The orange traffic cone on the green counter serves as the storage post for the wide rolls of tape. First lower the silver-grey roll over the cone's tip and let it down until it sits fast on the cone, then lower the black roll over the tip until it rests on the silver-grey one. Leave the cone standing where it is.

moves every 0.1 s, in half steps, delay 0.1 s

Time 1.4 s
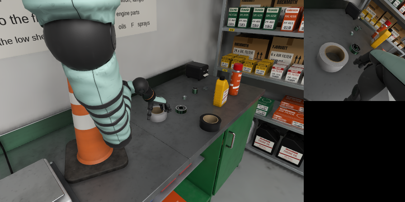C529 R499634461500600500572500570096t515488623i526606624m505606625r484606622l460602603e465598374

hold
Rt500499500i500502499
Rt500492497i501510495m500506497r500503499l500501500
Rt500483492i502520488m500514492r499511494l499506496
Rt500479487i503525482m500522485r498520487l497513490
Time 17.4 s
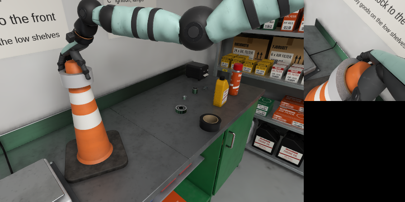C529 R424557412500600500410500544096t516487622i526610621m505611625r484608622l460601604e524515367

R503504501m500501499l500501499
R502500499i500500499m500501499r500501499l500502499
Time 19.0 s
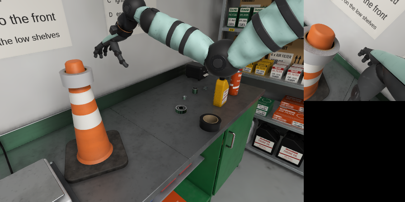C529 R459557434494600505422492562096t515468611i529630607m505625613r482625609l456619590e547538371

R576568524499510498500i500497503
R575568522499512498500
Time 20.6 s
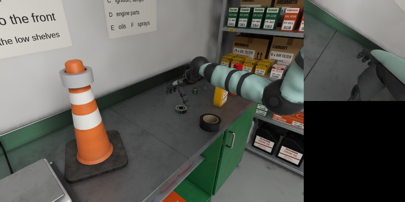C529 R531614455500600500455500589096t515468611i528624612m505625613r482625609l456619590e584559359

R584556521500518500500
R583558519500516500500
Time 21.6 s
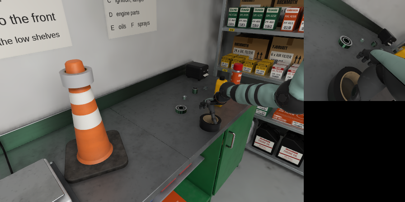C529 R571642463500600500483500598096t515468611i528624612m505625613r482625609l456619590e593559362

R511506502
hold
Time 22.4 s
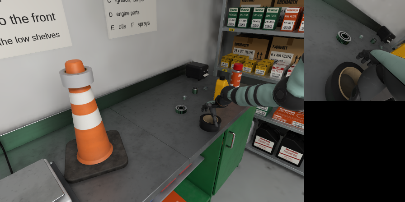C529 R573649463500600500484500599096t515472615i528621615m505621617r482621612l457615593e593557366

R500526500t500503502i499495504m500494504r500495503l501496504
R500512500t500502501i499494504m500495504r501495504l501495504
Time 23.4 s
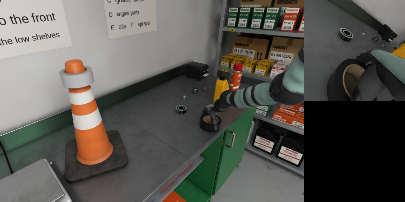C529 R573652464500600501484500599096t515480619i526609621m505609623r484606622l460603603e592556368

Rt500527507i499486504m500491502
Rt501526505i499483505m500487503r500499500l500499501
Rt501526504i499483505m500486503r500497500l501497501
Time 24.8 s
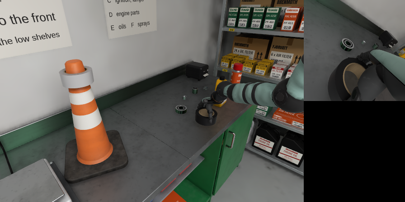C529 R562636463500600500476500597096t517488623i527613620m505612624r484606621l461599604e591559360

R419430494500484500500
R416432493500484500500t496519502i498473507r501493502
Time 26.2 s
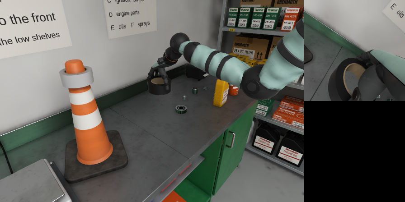C529 R498584453499600501439498579096t514487622i527613621m505612624r484606621l461599604e566549370

R423430486502486503500
R422428485502488503500
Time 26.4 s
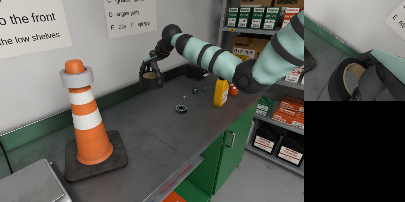C529 R489576452498600502435497576096t514487622i527613621m505612624r484606621l461599604e561546373

R422428485504490502500t499516502i498473507m500480503
R421426483504490502500
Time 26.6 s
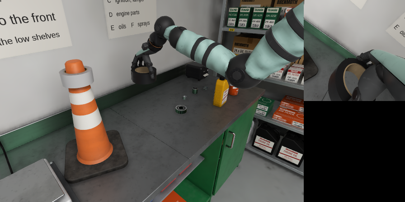C529 R480568450497600503431496573096t514487622i527613621m505612624r484606622l461599604e555542374

R423428479502488503500
R425426481503488505500
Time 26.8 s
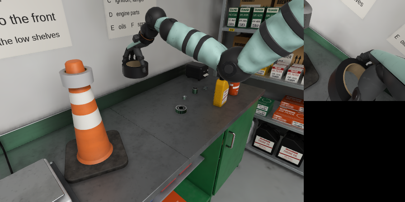C529 R471560448496600504429494570096t515487622i527612621m505611624r484606622l461599604e550537376

R425428478503490505500
R425426473502490503500
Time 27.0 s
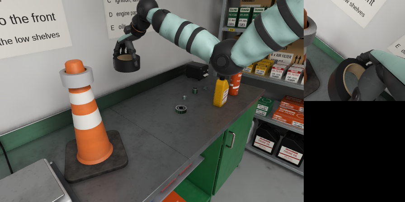C529 R463552446494600505426492566096t515487622i527612621m505611624r484605622l461599604e544532377

R425428471502488503500
R426430465502488503500
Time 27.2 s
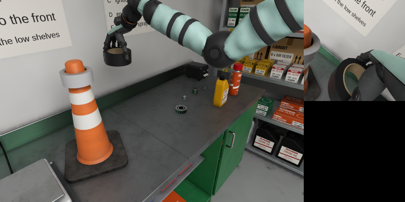C529 R454544443493600506423491563096t515487622i527612621m505611624r484605622l461599604e539526378

R427434460502488503500
R425440452501488502500
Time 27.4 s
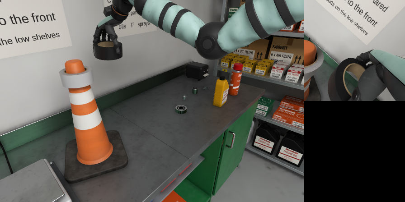C529 R446536439492599506420490559096t515487622i527612621m505611624r484605622l461599604e534520377

R427450445499488498500
R432466430497486495500
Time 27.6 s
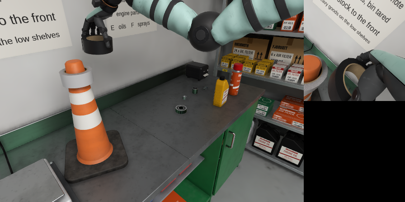C529 R438530433491599506418490556096t515487622i527612621m505611624r484605622l461599604e528514375

R439486423496484493500
R454506427496486491500i498472507m500481502r501493502
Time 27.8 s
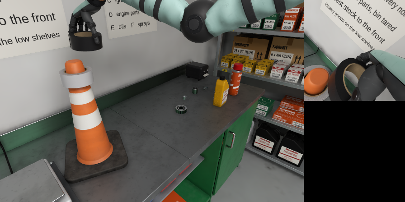C529 R430528425494600504414493551096t515487622i527612621m505611624r484605622l461599604e524509373

R471514442496490491500
R484516458497494495500
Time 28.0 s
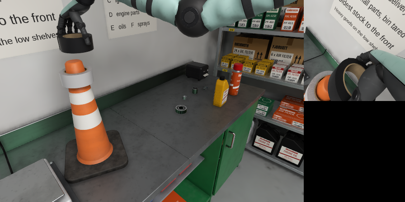C529 R426529417497600502412497547096t515486622i527612621m505611624r484605622l461599604e521507370

R492512477498496497500t498517502i498473506
R496508486
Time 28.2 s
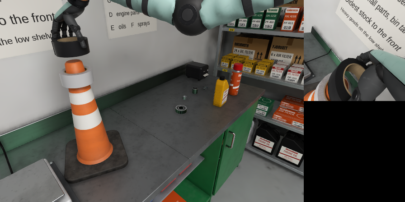C529 R425531413499600501411499545096t515486622i527612621m505611624r484605622l461599604e520507369

hold
hold
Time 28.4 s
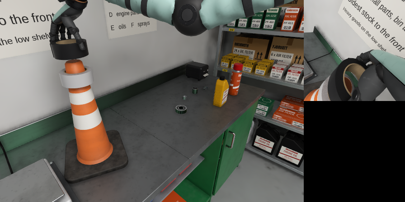C529 R424531412500600501410500544096t515486622i527611621m505611624r484605622l461599604e520507368

hold
R501508502
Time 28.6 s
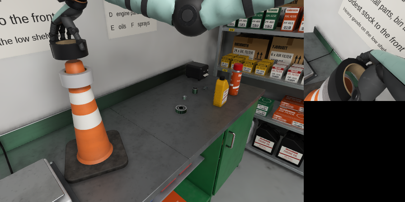C529 R424531412500600500410500544096t515486622i527611621m505611624r484605622l461599604e520507368

R498518501
R500532500
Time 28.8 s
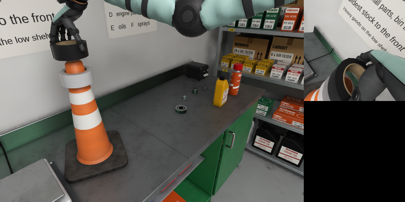C529 R424534412500600500410500544096t515486622i527611621m505611624r484605622l461599604e521508368

R500540500
R501542502
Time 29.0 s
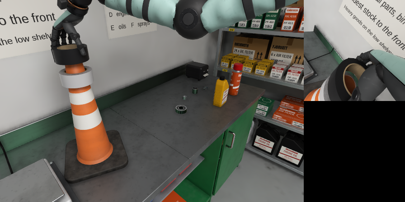C529 R424538412500600500410500544096t515486622i527611621m505611624r484605622l461599604e522510368

R498534501
R500526500
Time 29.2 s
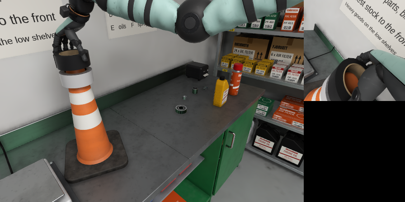C529 R424543412500600500410500544096t515486622i527611621m505611624r484605622l461599604e522511368

R500518500
R498514501
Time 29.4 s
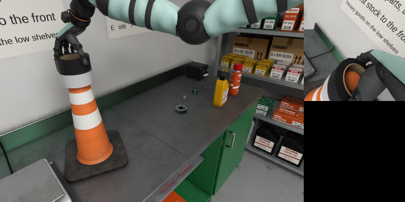C529 R424545412500600500410500544096t515486622i527611621m505611624r484605622l461599604e523512368

R498510501
R502510499
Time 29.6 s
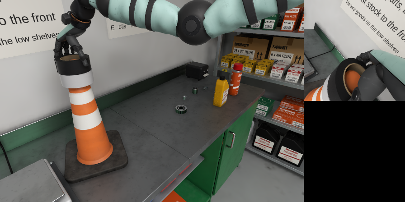C529 R424545412499600500410499544096t515486622i527611621m505611624r484605622l461599604e523512368

Rt498518502i498473506m500482502r501494502
R502510499
hold
Rt498513502i498481505m500487502r501495501l500499501
Rt499505501i499493503m500496501r500498500l500500501
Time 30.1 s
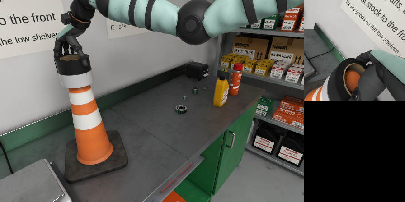C529 R424545412500600500410499544096t515486622i527611621m505611624r484605622l461599604e523512368

R502506499t500499500i500500501m500501500r500501500l500500499
R502504499i500499500r500501500l500501499
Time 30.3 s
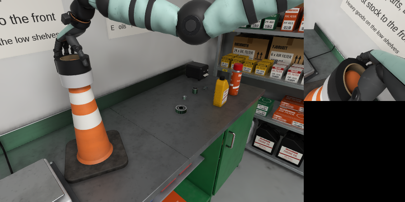C529 R424545412500600500410500544096t515484621i527614620m505612624r484606622l461599605e523512368

R502502499i500498500m500501499r500501499l500502498
R502498499t500502501i500499500r500501499l499503499
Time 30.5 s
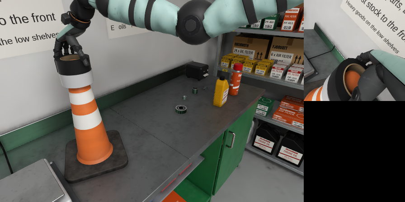C529 R424545412500600500410500544096t514481621i527613620m505613624r484607622l461600603e522512368

R502494499t501500500i500502498m500503497r500503498l499504498
R506478498501500502500t501497498i501506495m500505495r499507496l498508495
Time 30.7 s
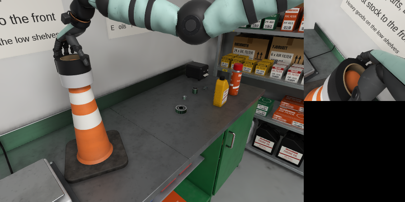C529 R424544412500600500410500544096t514482621i527614619m505614623r484608621l460603603e522512368

R511464495503500508500t501491494i501510492m500507493r499508495l498511492
R522462490507500514500t500490495i501511492m500507494r499507495l497512491
